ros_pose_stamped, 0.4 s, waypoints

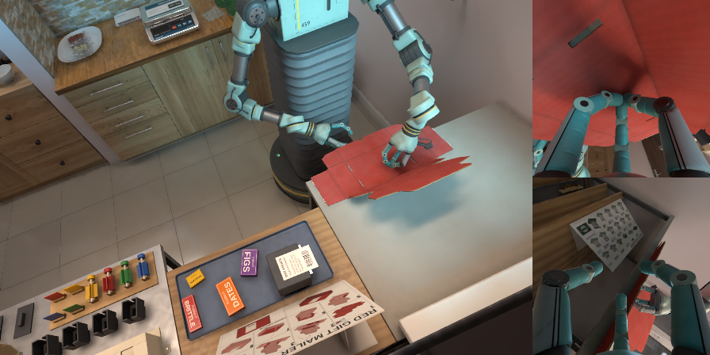R 371 3 743, 53 77 -37, 23 29 93, 61, tips 0 -38 146, 34 19 147, -33 19 146. L 582 66 795, 6 -37 -92, 100 1 6, 1, tips 0 10 144, 7 -1 143, -7 -3 144. Base. Camera 1121 -488 1802, -57 8 -82, 36 92 -16
right_pose: {position: {x: 0.3708, y: 0.0028, z: 0.7434}, orientation: {x: 0.257, y: 0.786, z: 0.539, w: 0.158}}
right_gripper: {position: 0.0611}
right_thumb: {thumb_x: 0.0000, thumb_y: -0.0385, thumb_z: 0.1463}
right_index: {index_x: 0.0336, index_y: 0.0192, index_z: 0.1466}
right_middle: {middle_x: -0.0332, middle_y: 0.0194, middle_z: 0.1465}
left_pose: {position: {x: 0.5818, y: 0.0665, z: 0.7950}, orientation: {x: 0.695, y: 0.693, z: -0.112, w: 0.158}}
left_gripper: {position: 0.0009}
left_thumb: {thumb_x: 0.0000, thumb_y: 0.0104, thumb_z: 0.1437}
left_index: {index_x: 0.0073, index_y: -0.0014, index_z: 0.1426}
left_middle: {middle_x: -0.0069, middle_y: -0.0030, middle_z: 0.1443}
base: {forward: 0.0000, left: 0.0000, turn_left: 0.000}

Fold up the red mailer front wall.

right_pose: {position: {x: 0.3913, y: 0.0050, z: 0.7960}, orientation: {x: 0.264, y: 0.827, z: 0.475, w: 0.146}}
right_gripper: {position: 0.0612}
right_thumb: {thumb_x: 0.0000, thumb_y: -0.0380, thumb_z: 0.1463}
right_index: {index_x: 0.0338, index_y: 0.0192, index_z: 0.1466}
right_middle: {middle_x: -0.0336, middle_y: 0.0197, middle_z: 0.1465}
left_pose: {position: {x: 0.5805, y: 0.0662, z: 0.7877}, orientation: {x: 0.694, y: 0.693, z: -0.110, w: 0.158}}
left_gripper: {position: 0.0193}
left_thumb: {thumb_x: 0.0000, thumb_y: -0.0122, thumb_z: 0.1302}
left_index: {index_x: -0.0194, index_y: 0.0131, index_z: 0.1215}
left_middle: {middle_x: 0.0209, middle_y: 0.0126, middle_z: 0.1202}
base: {forward: -0.0002, left: 0.0000, turn_left: 0.000}
